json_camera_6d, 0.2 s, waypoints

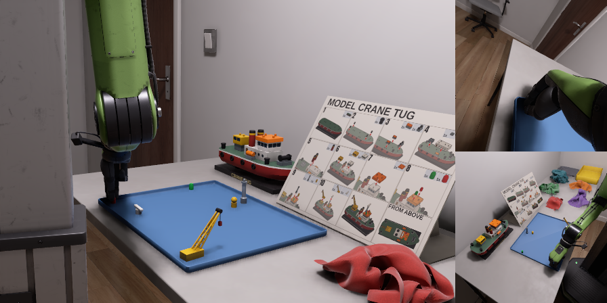R -279 103 1209, -2 97 23, -19 -23 96, 0, tips 16 39 124, 23 52 125, 6 57 126, -10 40 63. Base. Camera 397, 2 -98 -22
{"arm": {"position": [-0.279, 0.103, 1.209], "rotation": [-0.982, 0.022, -0.190, -0.190, -0.227, 0.955], "gripper": 0.000, "thumb": [0.016, 0.039, 0.124], "index": [0.023, 0.052, 0.125], "middle": [0.006, 0.057, 0.126], "ring": [-0.010, 0.040, 0.063]}, "base": [0.000, 0.000, 0.000]}

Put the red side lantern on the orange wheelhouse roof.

{"arm": {"position": [-0.273, 0.106, 1.203], "rotation": [-0.982, 0.022, -0.190, -0.190, -0.224, 0.956], "gripper": 0.000, "thumb": [0.016, 0.046, 0.122], "index": [0.023, 0.051, 0.125], "middle": [0.006, 0.051, 0.124], "ring": [-0.010, 0.040, 0.061]}, "base": [0.000, 0.000, 0.000]}
